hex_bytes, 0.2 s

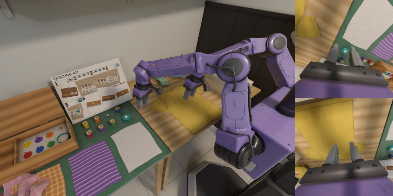R 224 546 620, -7 99 9, -82 -1 -57, 36. L -38 547 555, -8 100 1, -63 -4 -78, 36. Base. Camera 717, -1 67 74, 100 2 0

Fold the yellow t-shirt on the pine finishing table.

94289F8D081185C80A9D17E463F8D382781590B9D6800800800
